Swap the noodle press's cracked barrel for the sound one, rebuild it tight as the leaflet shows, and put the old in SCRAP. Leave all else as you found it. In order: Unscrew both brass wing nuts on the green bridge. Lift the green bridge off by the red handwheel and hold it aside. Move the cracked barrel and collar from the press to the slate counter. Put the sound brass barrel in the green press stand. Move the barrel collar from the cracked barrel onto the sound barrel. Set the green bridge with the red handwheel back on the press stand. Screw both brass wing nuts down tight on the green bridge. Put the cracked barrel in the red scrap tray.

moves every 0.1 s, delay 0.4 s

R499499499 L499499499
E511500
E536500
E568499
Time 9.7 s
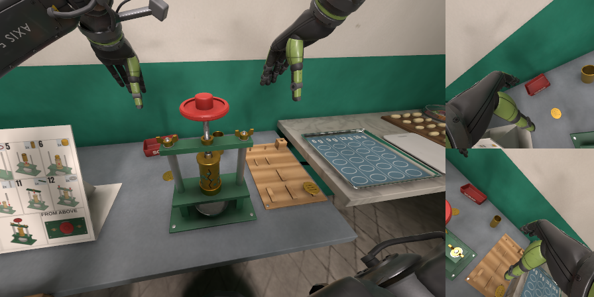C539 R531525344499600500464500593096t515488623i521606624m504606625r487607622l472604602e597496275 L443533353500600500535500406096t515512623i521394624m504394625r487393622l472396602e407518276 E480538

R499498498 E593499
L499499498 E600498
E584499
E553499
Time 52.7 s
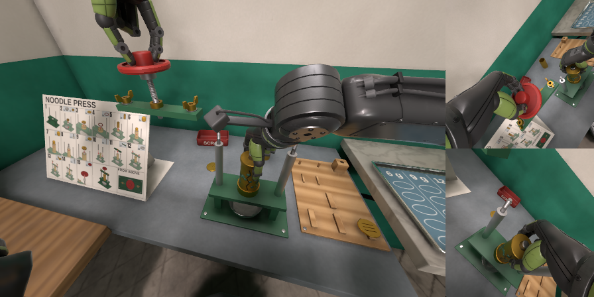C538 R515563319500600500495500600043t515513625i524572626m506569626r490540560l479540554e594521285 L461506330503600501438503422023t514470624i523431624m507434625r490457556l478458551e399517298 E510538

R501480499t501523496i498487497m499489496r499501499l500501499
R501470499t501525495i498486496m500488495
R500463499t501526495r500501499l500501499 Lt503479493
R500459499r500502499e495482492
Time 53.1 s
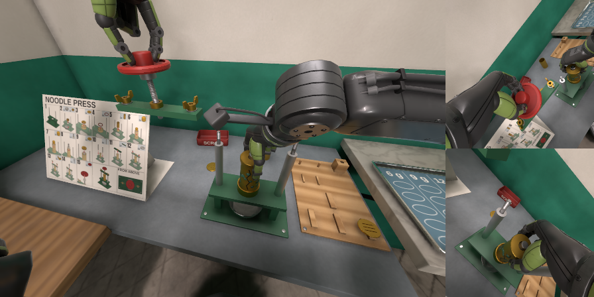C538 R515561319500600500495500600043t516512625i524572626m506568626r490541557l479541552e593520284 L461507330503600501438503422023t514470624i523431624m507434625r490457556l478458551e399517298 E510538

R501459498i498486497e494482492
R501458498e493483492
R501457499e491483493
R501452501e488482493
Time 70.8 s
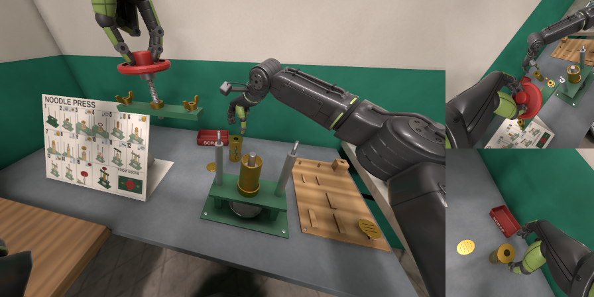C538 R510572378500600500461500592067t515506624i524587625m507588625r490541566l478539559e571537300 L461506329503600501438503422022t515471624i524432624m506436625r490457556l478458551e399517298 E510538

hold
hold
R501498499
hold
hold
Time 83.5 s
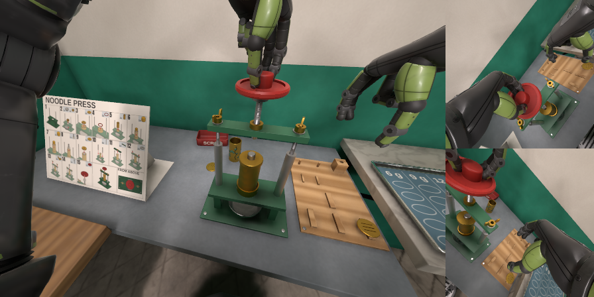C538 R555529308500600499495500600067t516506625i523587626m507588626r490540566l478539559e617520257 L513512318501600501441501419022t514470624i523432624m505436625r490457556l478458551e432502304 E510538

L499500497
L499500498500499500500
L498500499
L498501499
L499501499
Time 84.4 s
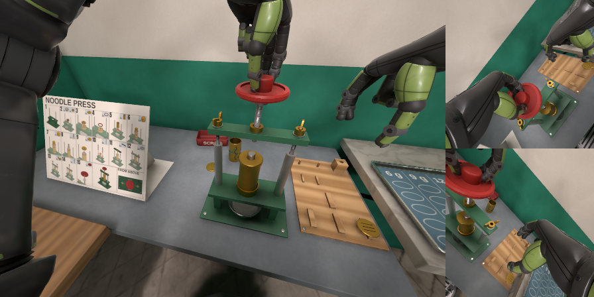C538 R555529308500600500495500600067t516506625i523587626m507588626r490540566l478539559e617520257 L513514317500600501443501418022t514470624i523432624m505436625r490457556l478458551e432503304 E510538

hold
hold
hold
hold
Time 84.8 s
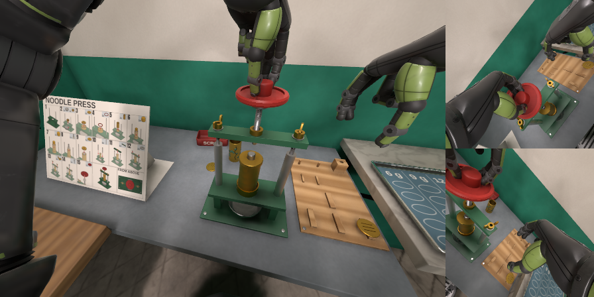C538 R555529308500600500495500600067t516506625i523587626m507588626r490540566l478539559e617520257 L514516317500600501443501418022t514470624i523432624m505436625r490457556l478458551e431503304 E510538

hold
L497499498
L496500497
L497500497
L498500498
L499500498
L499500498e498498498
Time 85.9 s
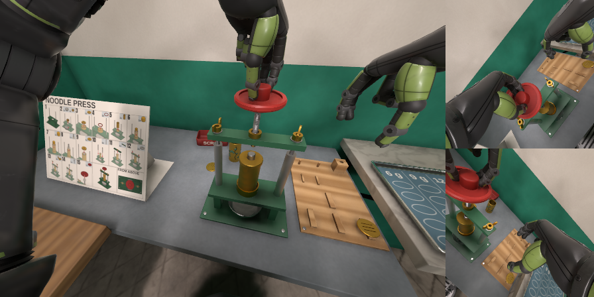C538 R555529308500600499495500600067t516506625i523587626m507588626r490540566l478539559e617520257 L513517317500600501443501418022t514470624i523431624m505436625r490457556l478458551e430504304 E510538

L499498498
hold
hold
hold
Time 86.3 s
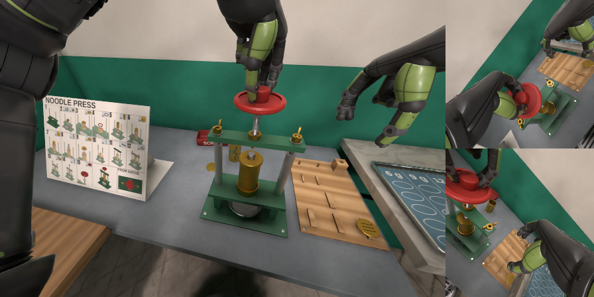C538 R555529308500600499495500600067t516506625i523587626m507588626r490540566l478539559e617520257 L513518317500600501443501418022t514470624i523431624m505436625r490457556l478458551e429504304 E510538

L500498501
L501499503500499500500
L501499503500498500500
L500498501500497500500
L499498498500499500500
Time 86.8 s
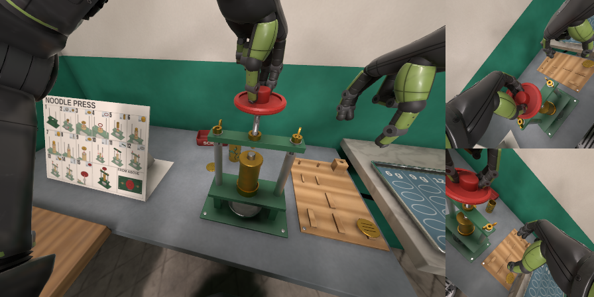C538 R555529308500600500495500600067t516506625i523587626m507588626r490540566l478539559e617520257 L513518317500600501443501418022t514470624i523431624m505436625r490457556l478458551e430504304 E510538

L499498496500502500500t503479493m501512494
L498498495500504500500
L497498495500503499500
L497498497500500499500
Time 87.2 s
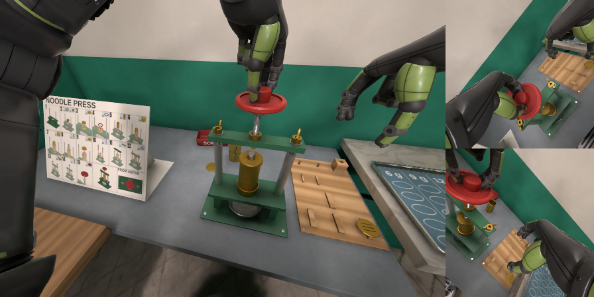C538 R555529308500600500495500600067t516506625i523587626m507588626r490540566l478539559e617520257 L514519318500600501444500417022t514470624i523432624m505436625r490457556l478458551e431504305 E510538

L498498500
L499498502500500500500
L499498503500501500500
L499498501t500479493m499511495
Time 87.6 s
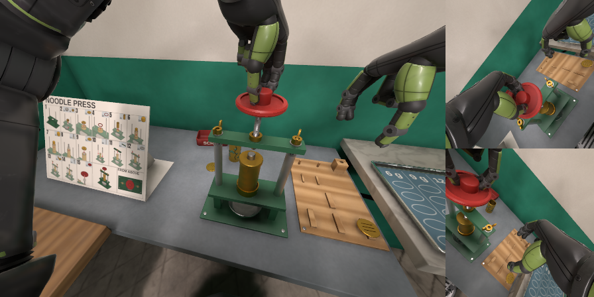C538 R555529308500600499495500600067t516506625i523587626m507588626r490540566l478539559e617520257 L513519317501600501442501418022t516471624i523432624m507436625r490457556l478458551e430504305 E510538

L498498497500498500500
L498498495500497500500
L498498495500497500500
L499499498500499500500
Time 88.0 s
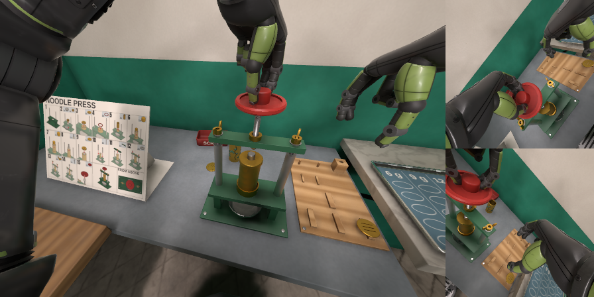C538 R555529308500600500495500600067t516506625i523587626m507588626r490540566l478539559e617520257 L513519318500600501442501419022t516471624i523432624m507436625r490457556l478458551e430505305 E510538

L500499500500502500500
L500498501
hold
hold
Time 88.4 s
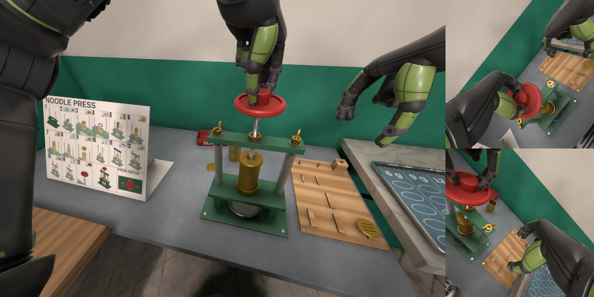C538 R555529308500600500495500600067t516506625i523587626m507588626r490540566l478539559e617520257 L513519317500600501445501417022t514470624i523432624m506435625r490457556l478458551e430504305 E510538

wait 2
L499500499
L499503499
L498504499
L498503499
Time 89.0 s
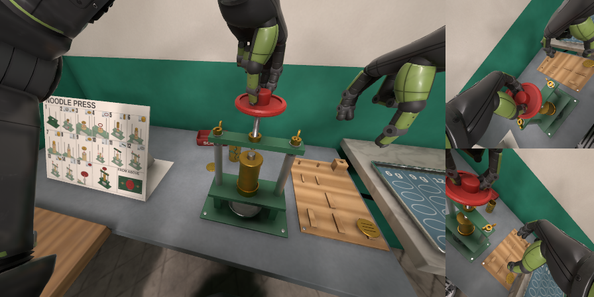C538 R555529308500600500495500600067t516506625i523587626m507588626r490540566l478539559e617520257 L513519317500600500443500418022t514470624i523432624m506435625r490457556l478458551e430504305 E510538

L499502498
L499501498
L499500499
hold
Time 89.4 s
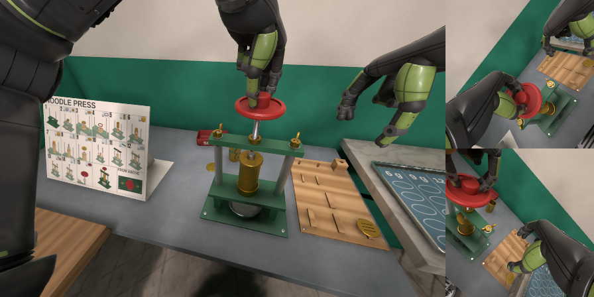C538 R555529308500600500495500600067t516506625i523587626m507588626r490540566l478539559e617520257 L513521318500600501443501418022t514470624i523432624m506435625r490457556l478458551e429505305 E510538

hold
L499500499t501489497i499505499m500506498
Lt500501500i500501500m500501500
Lt500502500i500498500m500498500
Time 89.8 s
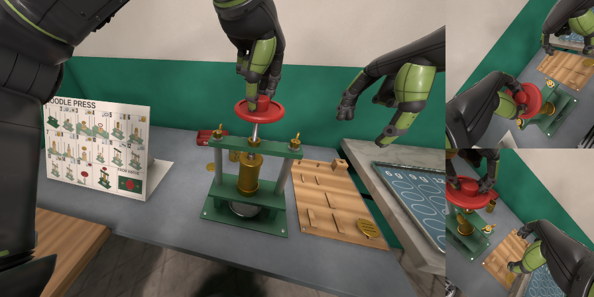C538 R555529308500600500495500600067t516506625i523587626m507588626r490540566l478539559e617520257 L513522317500600501443501418022t514471624i523431624m506435625r490457556l478458551e429506306 E510538

Lt500504500i500496500m500496500
Lt500511500i500489501m500489500r500501502l500501501
Lt500513500i500489501m500488500r501503503l501503503
Lt501513500i501495501r500502506l500501504
Lt501509499i501499500m500497500r500501504l501501503
R494500500502500502500 L499495499t501507500m500500501l500499504
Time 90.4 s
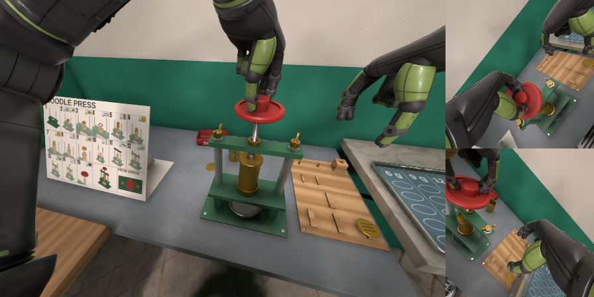C538 R555529308500600500495500600067t516506625i523587626m507588626r490540566l478539559e617520257 L513522317500600500443500418032t514475624i523426625m506430625r490457556l478458551e429506306 E510538

R486503502504500506500 L499487499r500500502l501501504
R479506503507500511500 L496480500t500502500r500500505l501501504
R474508504508500514500 L491477501t500488499i499505500m500504499r500500503l501501502
R474508505508500514500 L481482503t500495500i500502500m500500499r500500503l500500501
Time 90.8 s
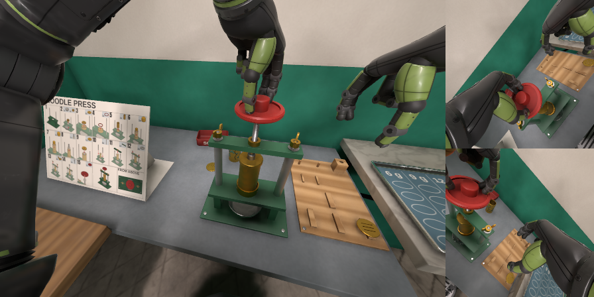C538 R553529308497600502495498600067t516506625i523587626m507588626r490540566l478539559e617520257 L513521317500600500443500418050t515487624i524421625m506423625r490460562l478460556e429505306 E510538

R477507504507500512500 L466492505t500490500i499505500m500504499r500500499l500500499
R483504503505500508500 L456500507500500499500t500502501i500499501m500498501r500500501l500500501
R491501501 L453505508500500498500i500499500
L460512507500498495500l500500501e459520495
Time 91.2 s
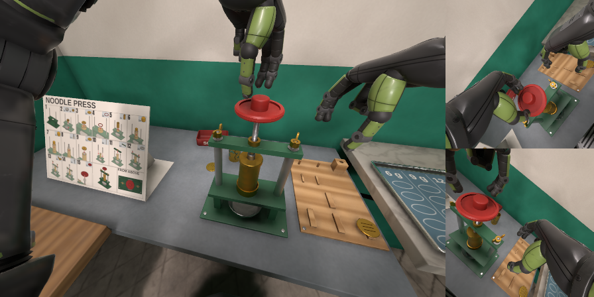C538 R544532311480597511496488599067t516506625i523587626m507588626r490540566l478539559e618525258 L509514318500600500443500418042t515481624i524424625m506425625r490460565l479461559e428503304 E510538

Re501498496 L472523504500496490500m500499500
L484530501500495487500
L492532500500495486500
L497529499500496486500
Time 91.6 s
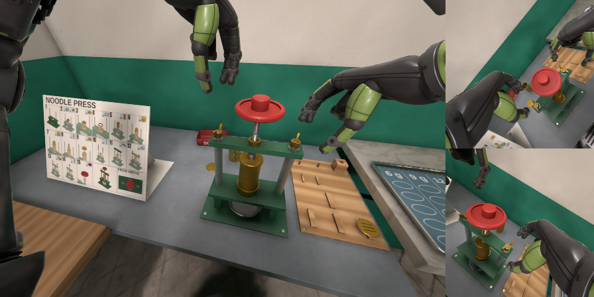C538 R539533312474595515497483599067t516506625i523587626m507588626r490540566l478539559e619526258 L492516322504600501444503417044t515482625i523423625m506424626r490460566l479461560e412510302 E510538

L499524499500496489500
L499515499500497493500
L500506499
hold
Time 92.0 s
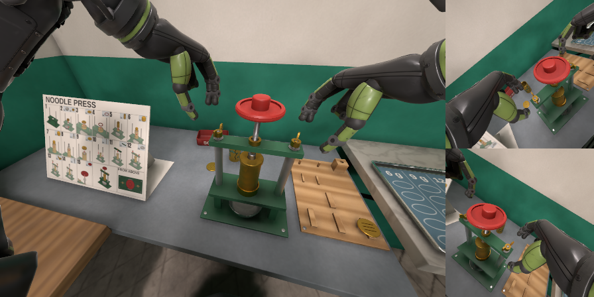C538 R539533312473595515497483599067t516506625i523587626m507588626r490540566l478539559e619525257 L488530322527596502453515413045t515483625i524423625m506423625r490460566l478461560e397524301 E510538

hold
hold
hold
hold
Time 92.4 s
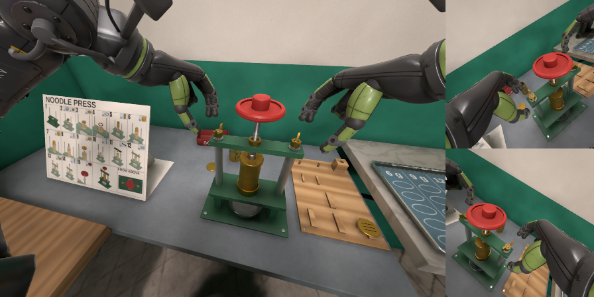C538 R540533312474595515497483599067t516506625i523587626m507588626r490540566l478539559e619525257 L488533322531595503455517412045t515483625i524423625m506423625r490460566l478461560e394528300 E510538

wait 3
R501500500 L501499500
R501500501
hold
hold
L500499500
hold
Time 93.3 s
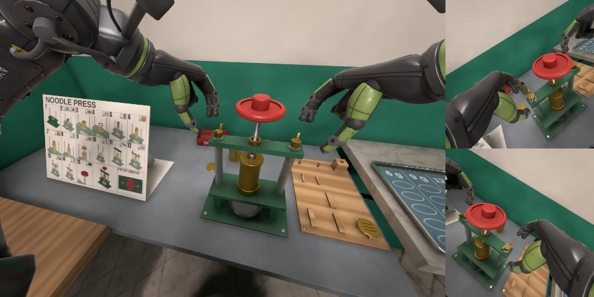C538 R540533312474595515497483599067t516506625i523587626m507588626r490540566l478539559e619525257 L488533322530595503455517412045t515483625i524423625m506423625r490460566l478461560e394527300 E510538

Lt515494500i501489500m500495501r500500501
Lt540474493i502467495m500483502r500500517l500500504
Lt551452478i503446482m499449495r496473548l497492530
Lt537437462i502452477m498434479r493421546l487457544
Lt501435454i501468478m498452481r493402515l480425524
Lt487458469i500486487m499475482r496424483l482430498
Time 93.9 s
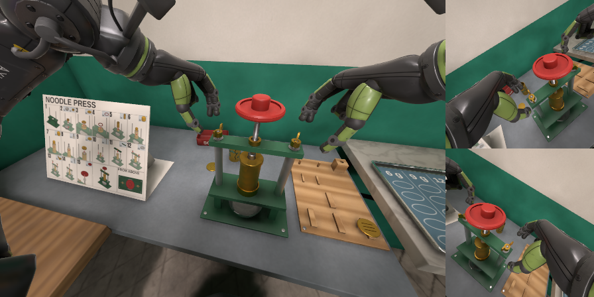C538 R540533312474595515497483599067t516506625i523587626m507588626r490540566l478539559e619525257 L488533323531595503455517412048t544469623i525401623m506411628r490461577l479462563e394527300 E510538

Lt487482488i500495495m500495496r500477488l494463487
Lt498501502i496510510m500506504r501497497l500487491
Lt497513510i491539526m499542519r501521512l502502501
Lt489527513i491572528m500588503r504569509l507538513
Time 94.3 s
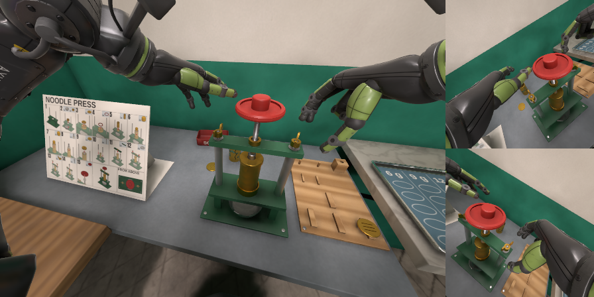C538 R540533312474595515497483599067t516506625i523587626m507588626r490540566l478539559e619525257 L488533323531595503455517412031t564401576i527359600m504352608r482366608l460394598e394527300 E510538

Lt477539508i496579514m502592466r506592475l515573495
Lt468544497i499552501m503558450r506570450l515569467
Li499522497m502518464r503527454l504538458
Lt486517494i499506499l504508474
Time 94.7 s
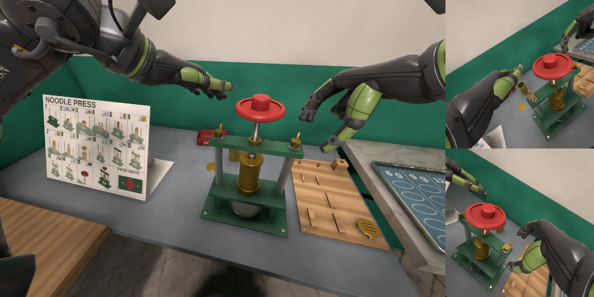C538 R540533312474595515497483599067t516506625i523587626m507588626r490540566l478539559e619525257 L488533323531595503455517412000t552417588i517411628m504420621r486412619l465407603e394527300 E510538

Lt494504495i500504499m500501497r500500494l504500491
Ri500501500 Lt497503497i501505499l502500497
Rt516508501i501509499m500504500r500500501 Lt498502499m500500499
Rt543532494i501523495m500516500r500500517l501499506
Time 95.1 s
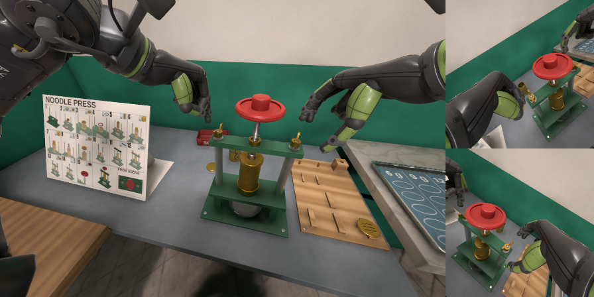C538 R540533312474595515497483599067t516506625i523587626m507588626r490540566l478539559e619525257 L488533323531595503455517412000t524453583i516447626m506456576r490460568l476462563e394527300 E510538

Rt554556477i502539485m499544493r497527548l497508531
Rt536572460i502543476m498553483r492578546l488542544
Rt499569455i501528482m498540481r493598515l478575523
Rt485544470i501513489r496576484l483572495
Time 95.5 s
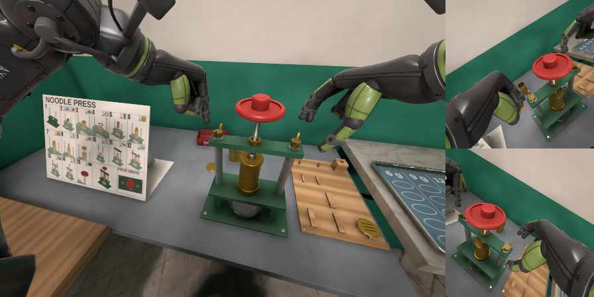C538 R540533312474595515497483599065t535515626i524597625m507594626r490539570l478539561e619525257 L488533323531595503455517412000t521456580i517453624m506456574r490460566l478462560e394527300 E510538

Rt485522484i500505495m499509491r500524488l493537487
Rt494504498i497492507m499498502r501503497l500511493
Rt497487509i491463523m499456519r501475514l501496503
Rt490471514i491430527m500409505r504433510l506463514
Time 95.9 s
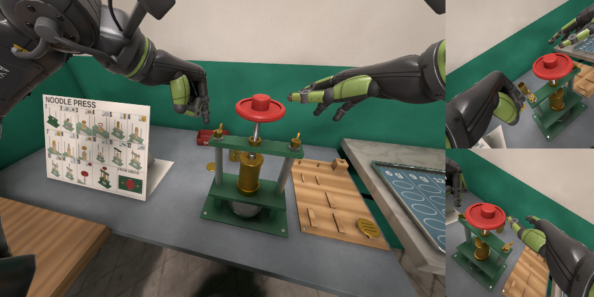C538 R540533312474595515497483599031t564597579i526639603m505647608r482634608l459607598e619525257 L488533323531595503455517412000t521456580i518453624m506456574r490460566l478462560e394527300 E510538

Rt478459509i495422513m502406466r506410476l515429495
Rt468455498m503443454r506432452l516432467
Rt476469494i501477497r503472454l506461460
Rt487484495i500496499m501497491l505491473
